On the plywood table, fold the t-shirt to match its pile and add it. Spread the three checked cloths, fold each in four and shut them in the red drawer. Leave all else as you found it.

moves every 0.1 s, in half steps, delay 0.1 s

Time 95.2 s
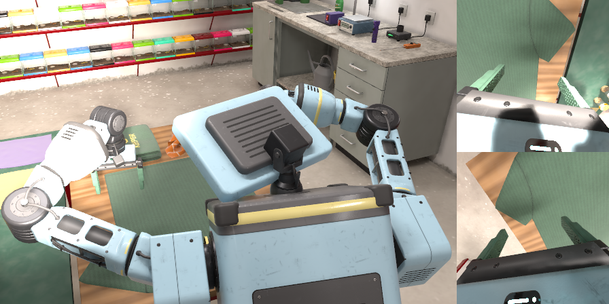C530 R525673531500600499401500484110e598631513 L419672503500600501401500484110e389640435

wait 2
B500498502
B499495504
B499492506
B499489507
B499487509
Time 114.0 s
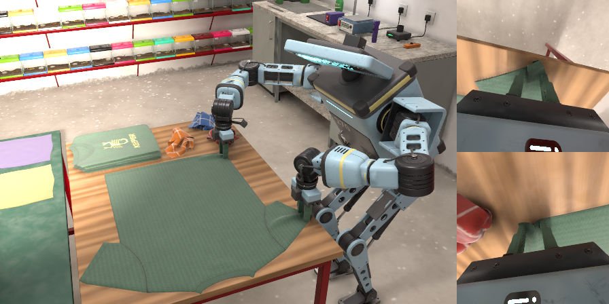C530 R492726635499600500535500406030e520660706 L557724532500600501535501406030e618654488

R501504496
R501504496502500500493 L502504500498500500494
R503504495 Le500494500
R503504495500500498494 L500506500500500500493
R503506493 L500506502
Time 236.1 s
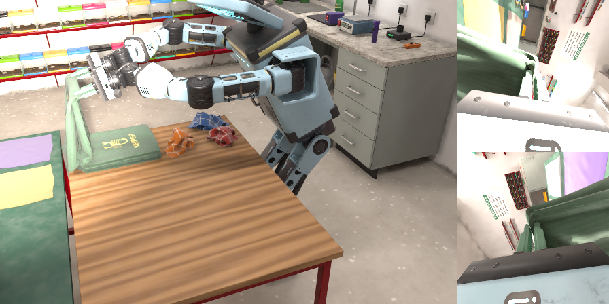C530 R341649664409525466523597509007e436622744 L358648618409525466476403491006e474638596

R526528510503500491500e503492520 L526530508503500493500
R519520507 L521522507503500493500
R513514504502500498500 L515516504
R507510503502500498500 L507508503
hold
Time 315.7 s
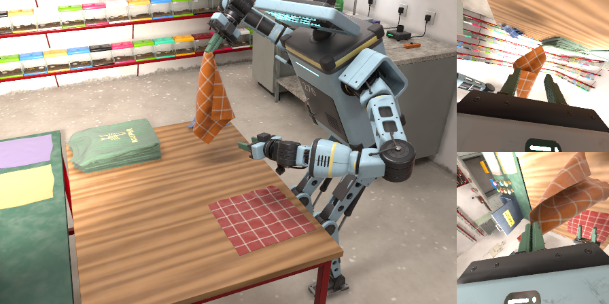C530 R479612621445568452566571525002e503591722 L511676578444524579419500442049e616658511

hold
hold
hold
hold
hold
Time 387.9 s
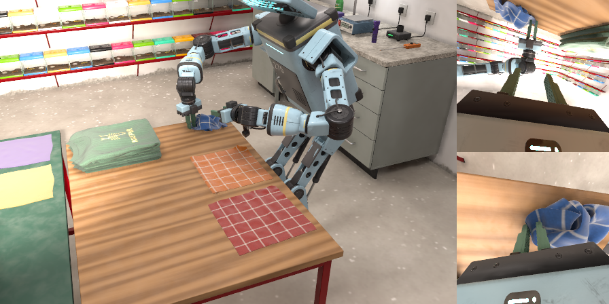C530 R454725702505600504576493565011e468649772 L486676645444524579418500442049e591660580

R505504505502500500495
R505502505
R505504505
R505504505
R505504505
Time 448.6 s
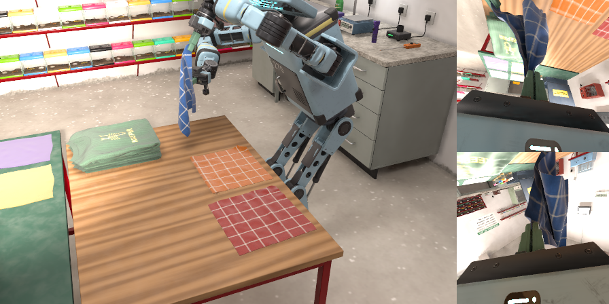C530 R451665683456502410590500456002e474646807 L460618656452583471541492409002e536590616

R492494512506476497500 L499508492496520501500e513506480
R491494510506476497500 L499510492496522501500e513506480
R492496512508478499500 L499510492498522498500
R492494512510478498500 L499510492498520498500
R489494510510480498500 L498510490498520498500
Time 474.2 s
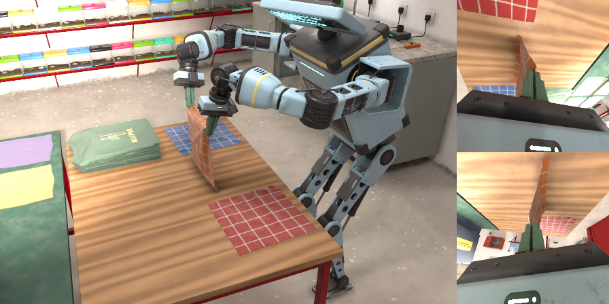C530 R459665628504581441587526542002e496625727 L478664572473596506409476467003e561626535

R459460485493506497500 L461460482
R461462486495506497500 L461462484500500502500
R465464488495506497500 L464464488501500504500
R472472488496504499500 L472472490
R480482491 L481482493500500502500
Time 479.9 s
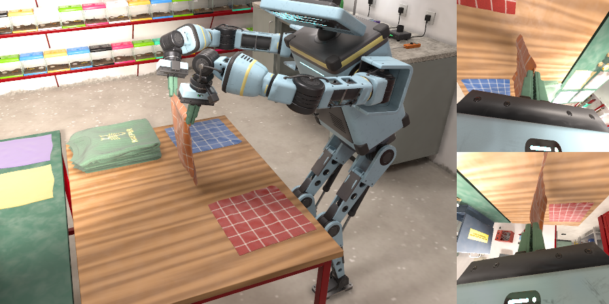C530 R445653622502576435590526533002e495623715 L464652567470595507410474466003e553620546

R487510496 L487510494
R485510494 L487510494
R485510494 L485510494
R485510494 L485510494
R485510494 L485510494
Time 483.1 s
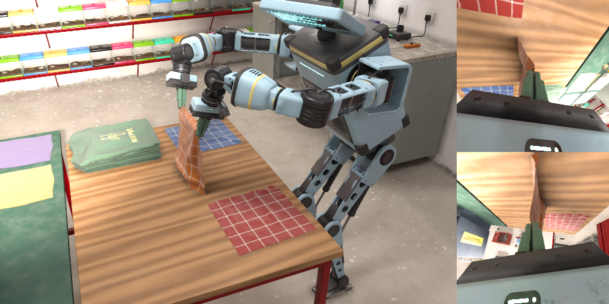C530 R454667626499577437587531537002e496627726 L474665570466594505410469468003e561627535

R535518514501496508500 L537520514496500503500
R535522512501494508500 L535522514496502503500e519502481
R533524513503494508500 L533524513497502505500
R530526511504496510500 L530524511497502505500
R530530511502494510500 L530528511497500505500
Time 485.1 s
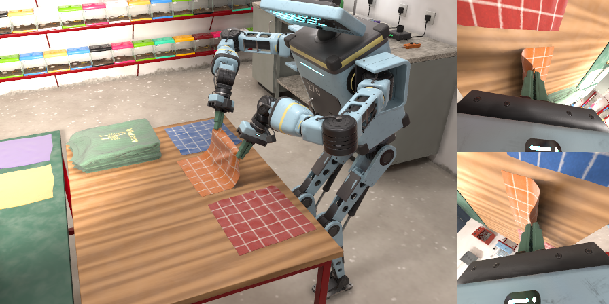C530 R487697638482579442563555555002e503635745 L507696583450586494417450475003e576642522

R528530512504494512500 L528530512495502507500
R528530512502494512500 L528530512497500505500
R528530512502494512500 L528530512497500505500
R526530510504494512500e502516502 L528530510495502507500
R526530510504496512500e502516502 L528530510495502507500
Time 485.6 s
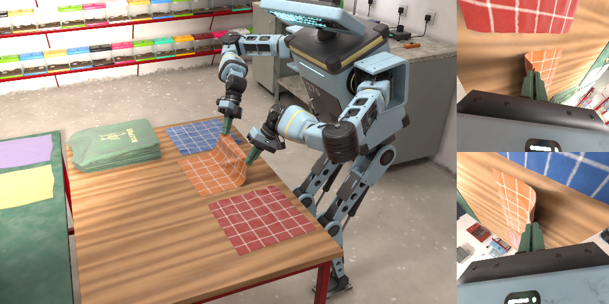C530 R494705641477579443555559559002e504640747 L514704585445583491420445478003e577647522

R528532510502494510500 L528530510495500505500
R526532510502494510500 L528532512495500505500
R526532512502494512500 L526532512495500507500
R528532510504496512500 L526530512497502507500
R530530511504496510500 L530530509497502505500
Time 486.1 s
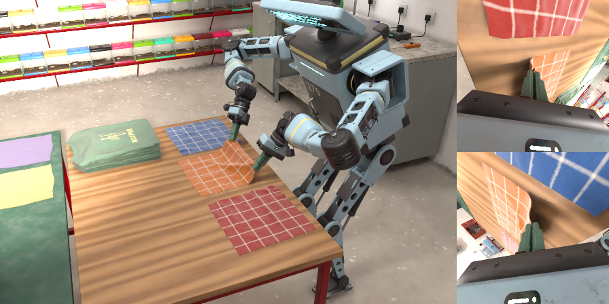C530 R502714644471578444544563564002e505648747 L522713588440579488423439482003e579656523

R530528511501496508500 L530530509497500505500
R528528512501496508500 L528528512e499522508
R526524510 L526522512498500502500
R522516509501498504500 L522516509
R515510506 L517512505498500502500
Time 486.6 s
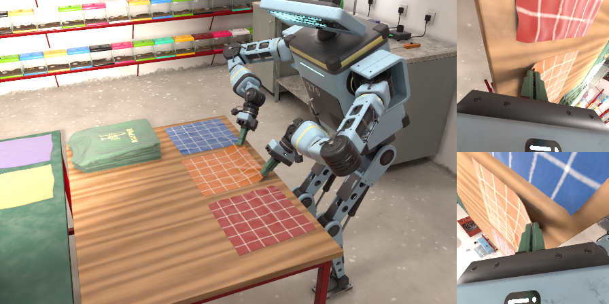C530 R510721647468577444538564566002e507654748 L529720591438577487425436483003e580662525

R509508503 L509506503
hold
hold
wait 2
R500498502502500500516 L502500500500500498515
R501498504504500499500 L502498502501500496500
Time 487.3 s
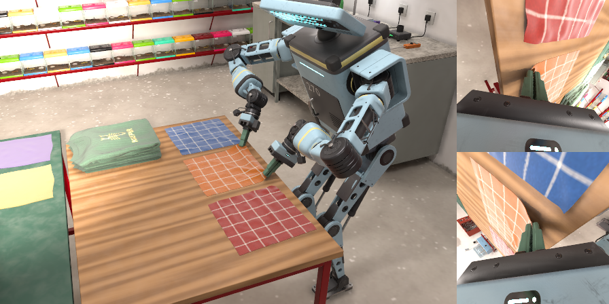C530 R511722647468577444538564566002e508655748 L530721591437576486425435483003e580663525

L502498502
hold
hold
hold
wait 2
R500502502504500497500 L500500500499500496500
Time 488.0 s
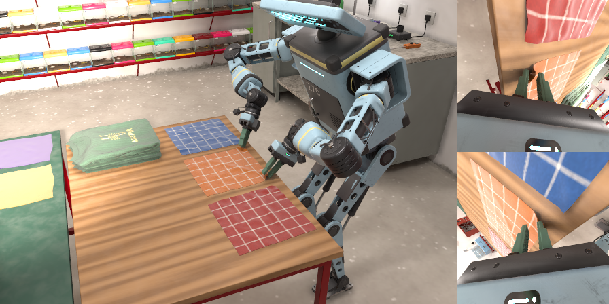C530 R511722648469578445538563567018e507655748 L531720591438578486424437483018e580662525

R502502502507500495500 L502502500501500492503
R502502502513500492500 L502502500504500485500
R503504504519500491503e479476473 L504504501505500481500
R503504504520500488500 L504504501505500479500
R501504506520500488500 L506504501506500477500
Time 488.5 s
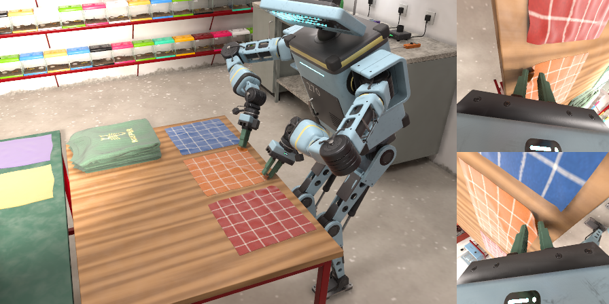C530 R512722649475586456543551575021e503650743 L531721592450586489416448481021e579660525

R503504506520500488500 L506504501506500475500
R503502506522500488500 L506502501506500475500
R505504505522500488500 L509504503506500477500
R505504507522500488500 L509504503506500477500
R506504509520500488500 L508504501504500477500
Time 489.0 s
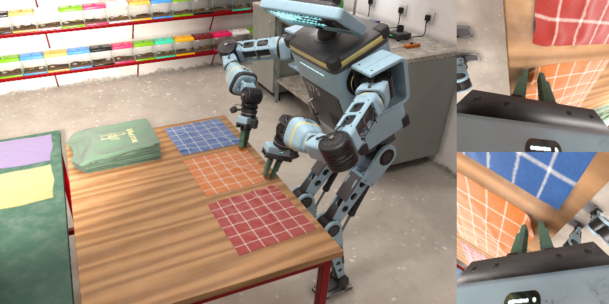C530 R513723650484595472547532582021e500646736 L533722592469595493408468479021e577657525

R504504510520500488500 L509504503504500477500e486486502
R506506509522500488500e487484468 L512504502506500477500
R506504513522500488500e489484469 L514504502506500475500
R511500518520500488500e494488477 L521500505504500475500
R516494526520500488504 L530494507504500477505
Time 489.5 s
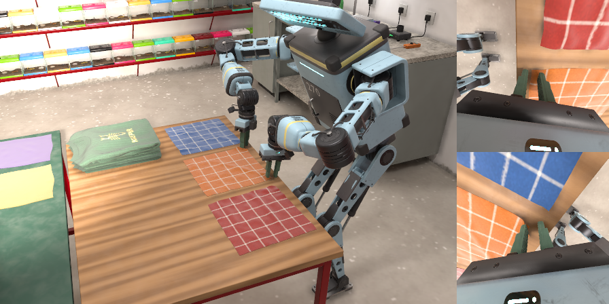C530 R515724654496600494549507587021e496642727 L537723593493600498403493478021e574654526

R512474522513500492500 L523474506504500485500
R506458513505502495500 L515458504501500494505
R501452504502508500500 L504452499500498498500
R494452499502516500500 L493456495500494500500
R480454491500520500500 L480458489500492500500
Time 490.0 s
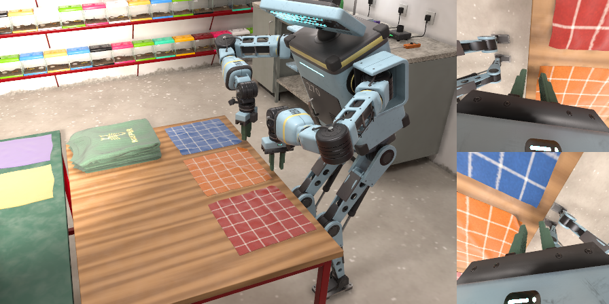C530 R516714657500600500555500584025e496636728 L540713593500600500403500476027e574649525

R469456487500524500503 L467460485500492500500
R461458482500524500500e499472492 L456462481500492500500
R454460479500524500500 L450464480500492500503
R450466478500524500500 L448470478500494500500
R447474476500524500500 L445476477500494500500
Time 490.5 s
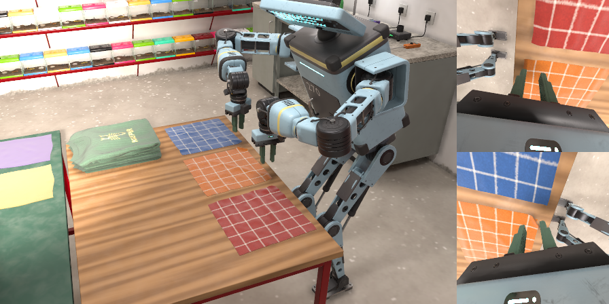C530 R505703652500600500572500569028e496630727 L529703588500600500405500470027e572644525

R449480476500524500500 L445484477500492500500
R452488478500522500500 L446490479500492500500e484484511
R454494477500516500500 L450496480e484488511
R454498479500512500500 L452498482
R454500479498510500500e497500480 L452500482
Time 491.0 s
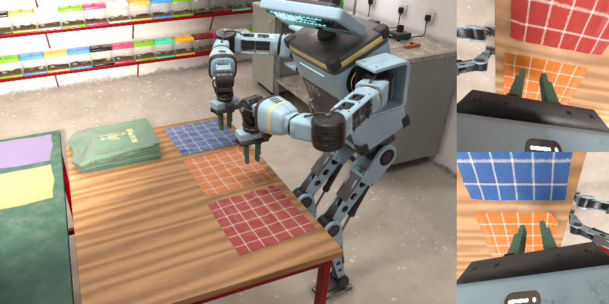C530 R491700646500600501583499555028e495630721 L515700583501600500406501465030e568641528

R454500479498510500500e498496476 L450500482
R454502479500510500500 L450502482
R454504477500508500503 L450502480
R454506477500508500500 L450506480
R451502476500510502500 L448502480
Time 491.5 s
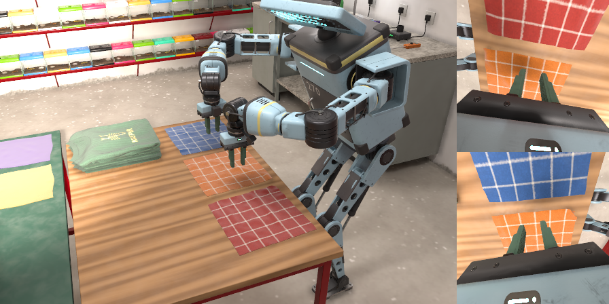C530 R480701641501600500587499549031e494630716 L502701578500600500406501465030e564641531

R451504476500510502500 L446504481
R449506476498508500500 L446506481
R449510476498510500500 L446508481
R449512476500510500500 L446508481
R449510476500508502500e502506453 L446508483
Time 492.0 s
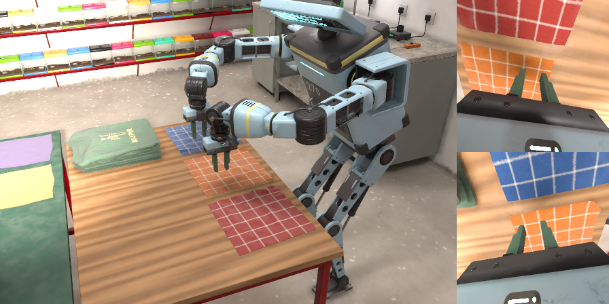C530 R466702634501600500592499540031e494633706 L488702573501600500406501465030e558642539

R454512477500508502500e505506457 L450508482
R464510482500506500500e506508464 L461506486
R476508488500504500500 L472504490
R487504494 L485502496
hold
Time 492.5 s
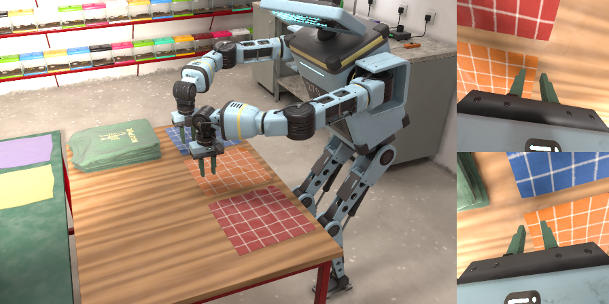C530 R456705630501600500594499535031e495636694 L477704569500600500406500465030e551643549

hold
hold
hold
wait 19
R497510496 L500512500
R495522495500500498500 L500524498500498498500
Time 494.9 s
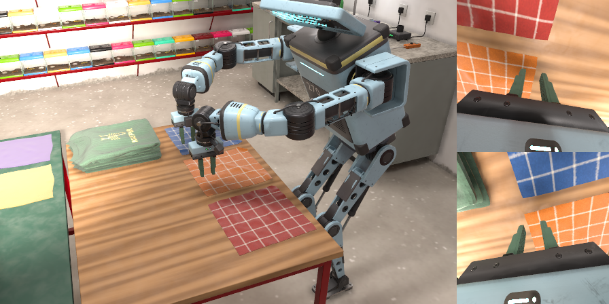C530 R456705630500600500594500535031e495635695 L477704569500600500406500465030e551643549

R493534493501498496500 L500534498501498496500
R492540491501496496500 L499536496501496496500
R492542489501496496500 L500540498
R492540489502498498500 L498538498502498498500
R492536491502498498500 L500534498502498498500
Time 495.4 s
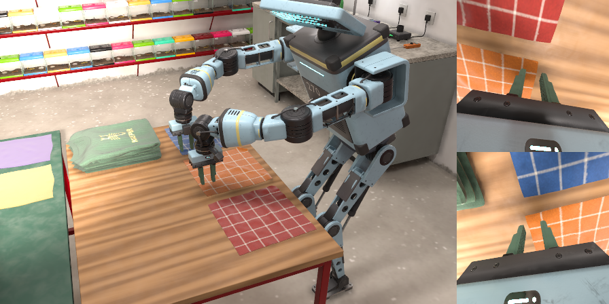C530 R454715627504600501593496537031e498643686 L477714569503600501407503463030e550649553

R495528495502498498500 L500528498502498498500
R497516496 L500514500
L500504500
hold
hold
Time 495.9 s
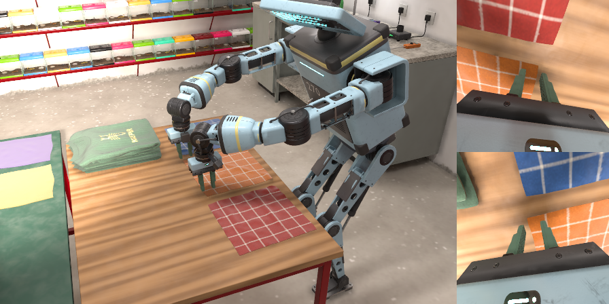C530 R453720626505600502592495538031e499646682 L477718568504600502408505462030e549651555

R498508500 L500510500
R498516500 L500518500
R500522500 L500522500
R502522500 L500518498
R500520500 L502520498
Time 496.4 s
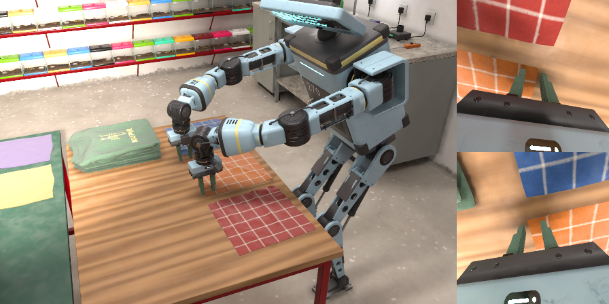C530 R453724626505600502592495538031e500649680 L477722568504600502408505462030e549653556

R498518500 L502518498e497502505
R500512500 L500512500e497498505
Le498500502
hold
hold
R502504502500500498495 L502506500500500498497
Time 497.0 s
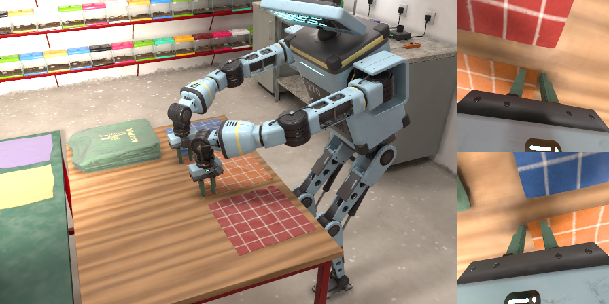C530 R453726626504600502592495538031e501650679 L477724568504600502408505462029e549653557

R504504501500500498491 L504506501500500498493
R507504503
R507504503502500500492 L507506503500500500492
R507504503 L509506505
R505504503500500500497 L509506503500500498497
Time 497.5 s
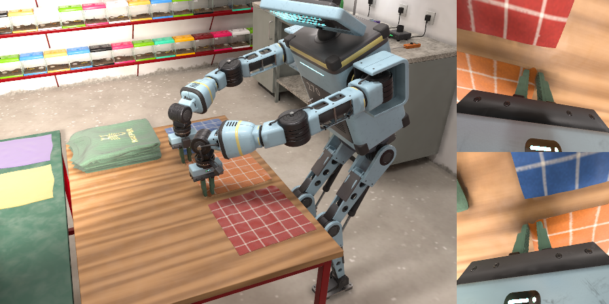C530 R454726627505600502592495538015e500650681 L478724568504600502408504462015e550653555

R505504503 L506506501
R505504503500500500496 L506506501500500500497
R505504503 L506506501
R505504503500500500497 L506506501502500500497
R505504503 L506506501
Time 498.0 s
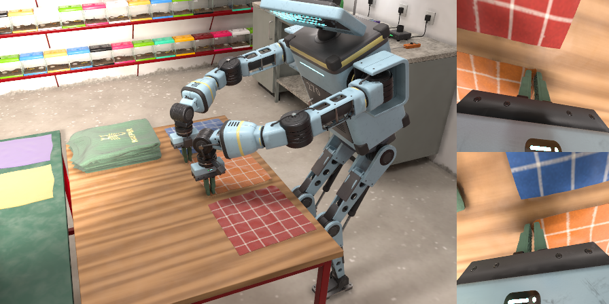C530 R455726627505600502592495538002e499649684 L479724569504600502408504462003e550653553

R503504504 L506506501500500498500
R503504504 L506506501
R503504504 L506506501
hold
hold
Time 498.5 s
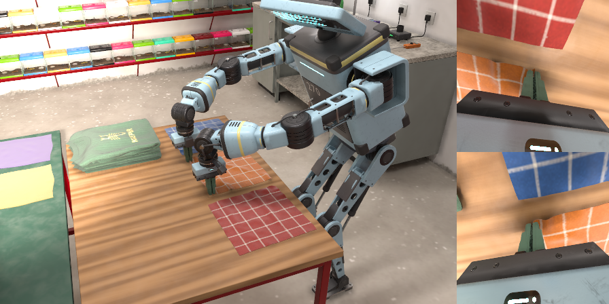C530 R456726627504600502592495538002e499649685 L480724570504600502408505462003e551653553

hold
R503496504e494490503 L504500499
R505488505502500498500 L508490501500500498500
R509476505 L511478502
R515466506502500498500 L513468504502500498500
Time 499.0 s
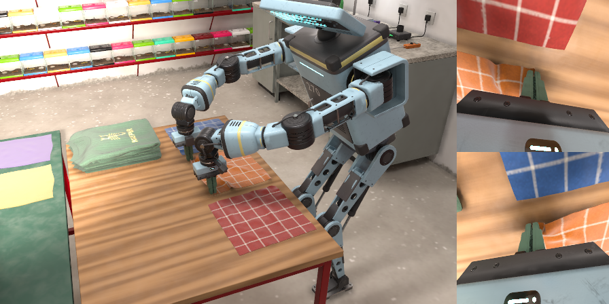C530 R457724628506600502592494538002e498647687 L481722570505600502408506462002e552652550

R520462509 L517466507
R520464509 L519468507
R513480506 L513480506
hold
hold
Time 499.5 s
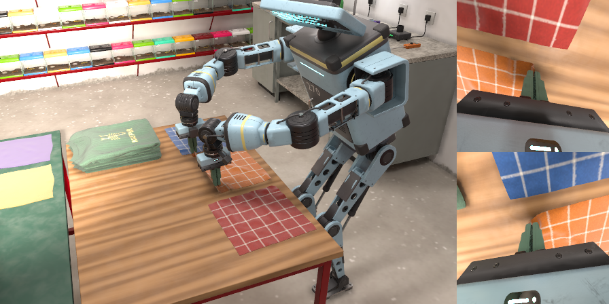C530 R461717630506600503592493538002e496642692 L485716571506600503408506462002e554649546

hold
R500500502
hold
R505492503 L506492501
R515478508 L515480506
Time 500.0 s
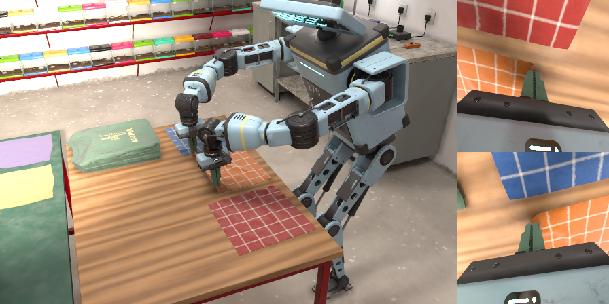C530 R462716630507600503592493538002e496642693 L485715572506600503408507462002e554649546

R526468512 L524470510
R531466513e493472532 L531468513e514480473
R531470513e495472531 L531472513
R531474513498500502500 L531476513498500502500
R533476515497500505500 L531478513497500505500
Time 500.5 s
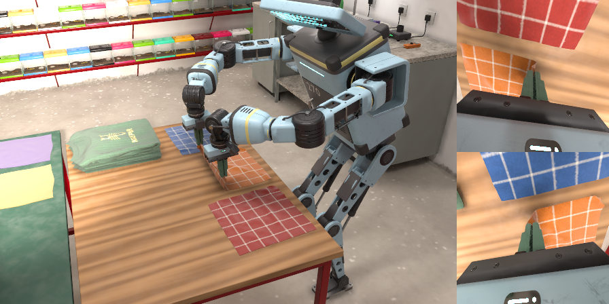C530 R469708633505600502592494538002e494636702 L493707575505600502408505462002e558645539

R535476514497500509500 L533478513497500507500
R537478514497500509500 L533480515497500509500
R537480514495500509500 L535482514495500509500
R535484516495500509500 L535486514495500509500
R537490516495500509500 L535490516497500509500
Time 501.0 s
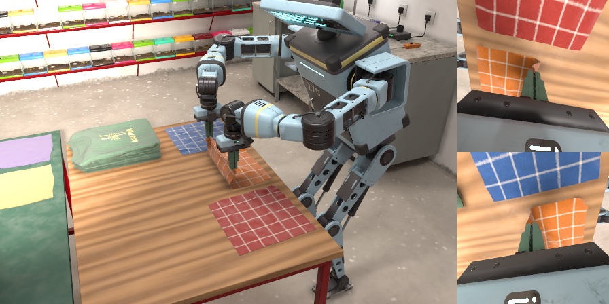C530 R478702637498600499592503538002e494632711 L501702578498600499408497462002e563643533

R537496516496500511500e503484528 L535496516496500511500
R535500514494500513500 L535502514494500513500
R535506514494500515500 L535508514494500515500
R535514516495500517500 L533512515494500515500e516500485
R535516516495500517500 L533512515492500515500
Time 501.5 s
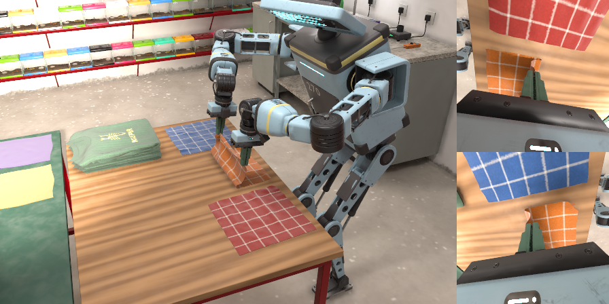C530 R489703641484598494591518538002e495629720 L511703583483598494409482462002e569643527

R535518514492500515500 L533516515492500515500
R533520513492500515500 L533518513492500515500
R531522513492500515500 L531520513493500517500
R531522513493500517500 L528522512493500517500
R531524513493500517500 L528524512493500517500
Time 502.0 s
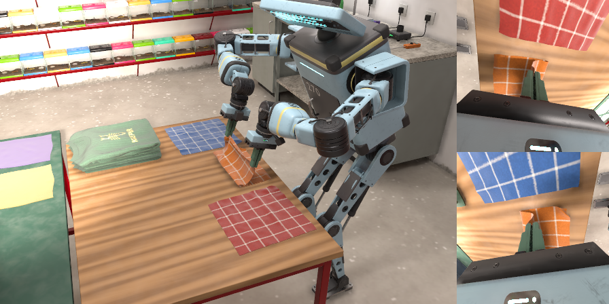C530 R498708645469594487587534536002e495633723 L520708586468594487413465464002e572646526

R528526512493500517500e499520496 L526524512493500517500
R526530510493500519500 L524526512493500517500
R524530510493500517500 L524528510492500515500
R524530510492500515500 L524530510494500515500
R524530510494500513500 L522528511494500513500
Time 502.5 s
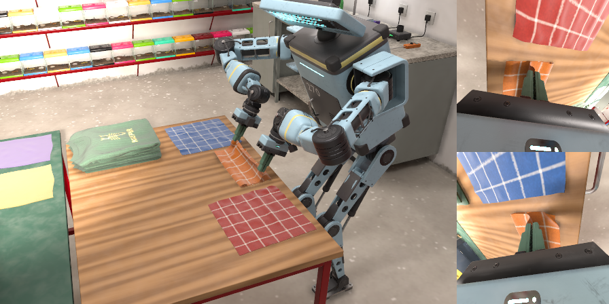C530 R505715648455587481581549533002e495639722 L526714589455587481419451467002e572652526

R524530508496500511500 L522528511496500511500
R517526507495500509500 L516524510495500509500
R513520504497500507500 L511518504497500507500
R507514503499500504500 L507512503499500504500
R502506502 Le498498502
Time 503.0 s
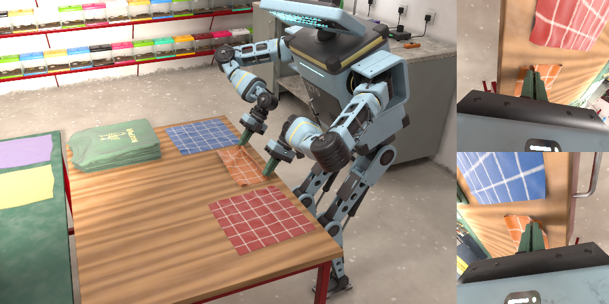C530 R510722650447582478576557531002e496649720 L530721591447582478424443468002e573660529

hold
hold
hold
hold
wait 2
R500500500500500500505 L507498503500500500506
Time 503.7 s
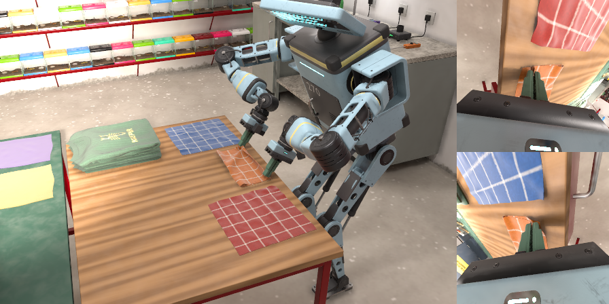C530 R510722650447582478576557531002e496649720 L531721591447582478424443468002e572659529

R500498500500500500516 L513498504500500500516
R502496502502500498500 L511496504500500498500
R502492502 L504494501501500496500
L500494500
R500498500
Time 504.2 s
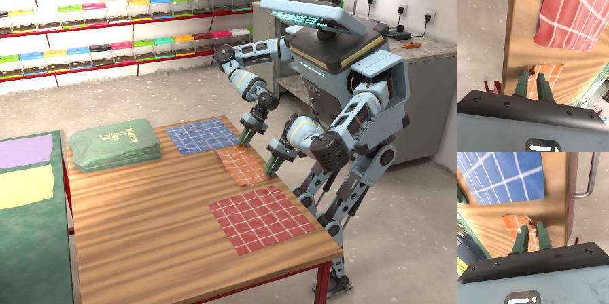C530 R510721650448583479576556532018e496648720 L532720592449583479423444468018e572659529

hold
L500500500
hold
R502500500501500496500 L500500500502500498500
R502502502505500491500 L502502502503500491500
R502504502506500485500 L504502501506500485500
R506504501507500481503 L505504503509500480503
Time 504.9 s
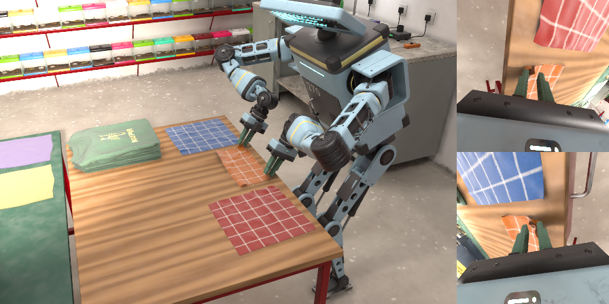C530 R511721650452586480579552533018e496647721 L533720592452586480421448467018e573658528

R506504501509500478500e498482500 L507504503509500480500
R507504503511500478500 L507504503511500478504
R507504505510500476500 L507506503510500476500
R509504505510500476500 L509506503510500476500
R509506505510500476500 L511506504510500476500
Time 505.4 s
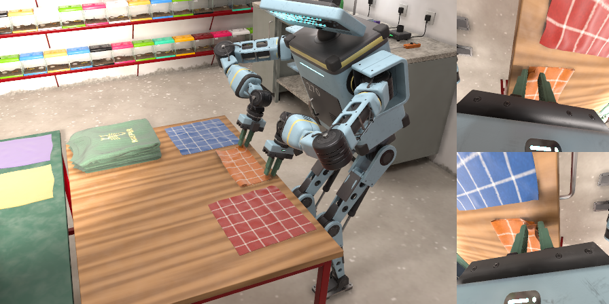C530 R513722651471595488588531536021e496643722 L535721593471595488412469464022e573656527

R513508504510500476500 L513506504510500476500e498488498
R513506506510500476500 L513504506510500476500
R517504507510500476500 L515502508510500476500
R524498510509500478500 L524498510509500478500
R528488512507500481504e500490500 L530490511507500481504
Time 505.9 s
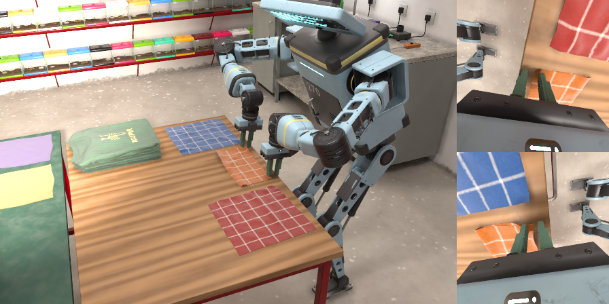C530 R517724653493600497592508538021e495642722 L538722594493600497408492462022e573655527

R522470511506500489500e498476500 L522470509504500489500
R513456506 L511456504
R506458499500510500500 L506458499
R501468496500520500500 L501466496500502500500
R500474490500524500500 L498474488
